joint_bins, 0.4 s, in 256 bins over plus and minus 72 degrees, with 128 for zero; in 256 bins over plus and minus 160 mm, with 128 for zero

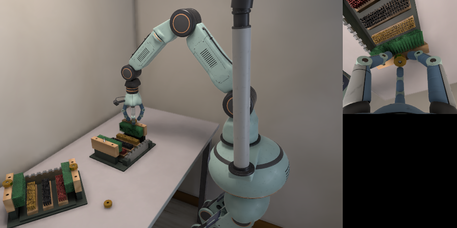R joints -2 27 103 0 42 59, 482 18 124, 0 0 -100, 55 -84 0, 40, tips 0 -28 147, 24 14 146, -24 15 146. Torso joints 276. Base. Camera -184 966 714, 39 -81 -44, -90 -44 2

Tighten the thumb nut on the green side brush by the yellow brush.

128 128 128 128 128 128 37 128 136 127 121 124 126 135 123 127 128 128 128 128
